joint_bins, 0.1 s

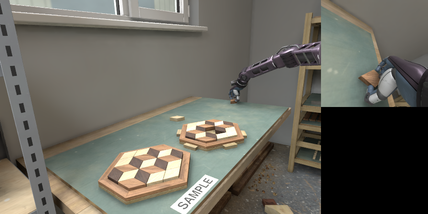R joints 85 76 -117 49 83 -35 45, 427 -680 23, 0 0 -100, 54 -84 0, 27, tips 14 12 91, 13 66 92, 5 37 62, -8 34 55, -18 32 50. Torso joints 590. Base. Camera 378 679 359, 36 -90 -26, -93 -36 -5

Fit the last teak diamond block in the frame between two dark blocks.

127 128 128 127 129 128 128 86 128 128 128 128 128 128 128 128 128 128 128 128 128 128 128 128 128 128 128
